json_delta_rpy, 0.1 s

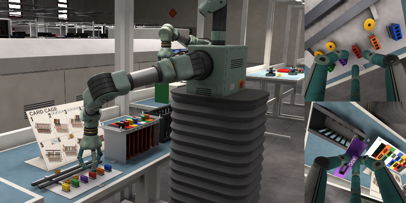R 463 -268 411, 1 0 -100, 0 100 0, 5, tips 0 -19 145, 5 4 145, -4 4 145. L 415 401 57, 0 0 -100, -1 -100 0, 34, tips 0 25 147, 21 -12 147, -22 -12 147. Base. Camera -562 1376 627, 55 -81 -20, -83 -56 2

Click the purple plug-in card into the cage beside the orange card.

{"right": {"position": {"x": -2.5, "y": 23.2, "z": -0.1}, "grip": 0.37}}
